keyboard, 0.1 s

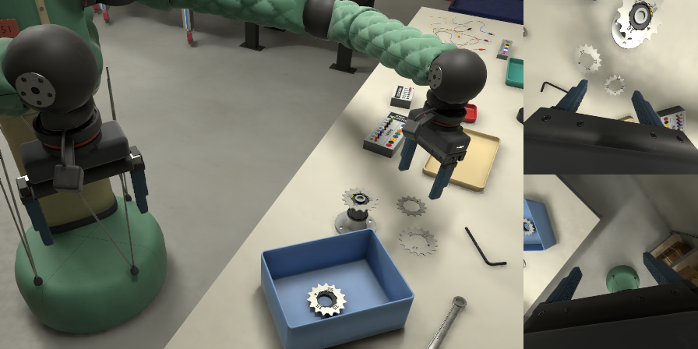R -209 447 451, 0 100 0, -88 0 -48, 110. L 299 595 709, -9 99 -5, -42 0 91, 80. Camera 690, 0 64 77, 100 -1 0

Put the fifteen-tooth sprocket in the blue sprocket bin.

L> a5 r1 s1 k1 q3 j2
